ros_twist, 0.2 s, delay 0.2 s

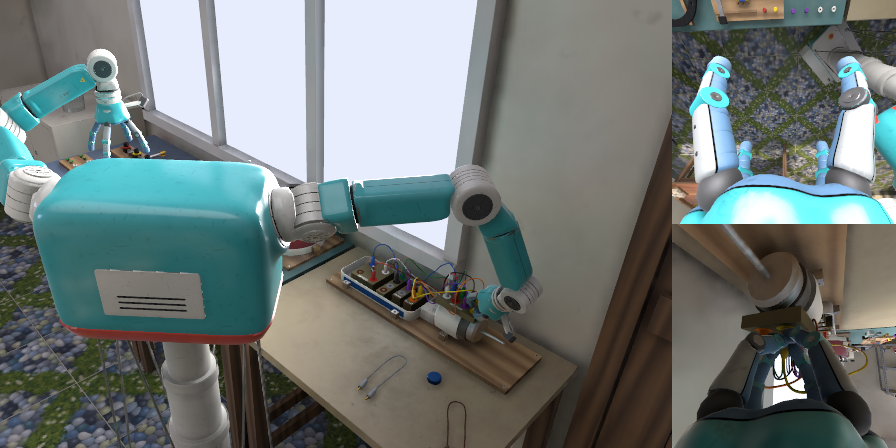R 219 -686 147, 64 23 -73, 22 86 46, 2, tips 0 -1 120, 6 0 123, 0 14 120, -12 0 121. L 405 261 474, 1 0 -100, 0 -100 0, 126, tips 0 73 123, 73 0 123, 0 -73 123, -73 0 123. Base. Camera -930 -368 1046, 86 4 -50, 5 -100 2

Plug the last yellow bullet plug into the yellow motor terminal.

right_twist: {linear: {x: 0.002, y: 0.000, z: -0.020}, angular: {x: 0.00, y: 0.00, z: 0.00}}
right_gripper: {position: 0.000}
right_thumb: {thumb_x: 0.000, thumb_y: 0.000, thumb_z: 0.000}
right_index: {index_x: 0.000, index_y: 0.000, index_z: 0.000}
right_middle: {middle_x: 0.000, middle_y: 0.000, middle_z: 0.000}
right_ring: {ring_x: 0.000, ring_y: 0.000, ring_z: 0.000}
left_twist: {linear: {x: -0.002, y: 0.000, z: 0.000}, angular: {x: 0.00, y: 0.00, z: 0.00}}
left_gripper: {position: 0.126}
left_thumb: {thumb_x: 0.000, thumb_y: 0.000, thumb_z: 0.000}
left_index: {index_x: 0.000, index_y: 0.000, index_z: 0.000}
left_middle: {middle_x: 0.000, middle_y: 0.000, middle_z: 0.000}
left_ring: {ring_x: 0.000, ring_y: 0.000, ring_z: 0.000}
cmd_vel: {linear: {x: 0.000, y: 0.000}, angular: {z: 0.00}}
